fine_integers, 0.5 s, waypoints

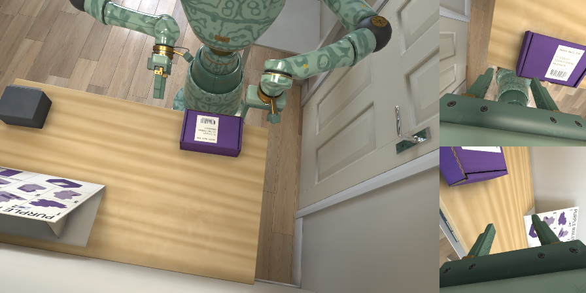R 483 -164 137, 86 6 -51, 51 3 86, 69. L 502 160 175, 1 -1 -100, 6 -100 1, 70. Base. Camera 966 18 948, -39 5 -92, -16 98 13
48253,-16383,13708,15523,16547,9454,6948,50204,15960,17493,31286,934,183,7019,0,0,0

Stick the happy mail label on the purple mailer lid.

48245,-16373,13703,15523,16535,9446,6948,50329,18028,17994,31337,936,114,7019,-7,0,0
